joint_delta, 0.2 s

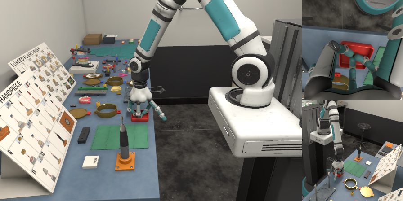R joints 33 31 120 0 29 -75, 431 -244 8, -1 0 -100, 74 67 0, 7, tips 0 -11 132, 112 -37 129, 8 10 132, -7 10 132, -111 -36 130. Torso joints 695. Base. Camera 392 720 558, -1 -90 -44, -100 1 -1

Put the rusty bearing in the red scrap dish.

R500501500500500500502t500499500i500500500m501501500r499501500l500500500 B500500500
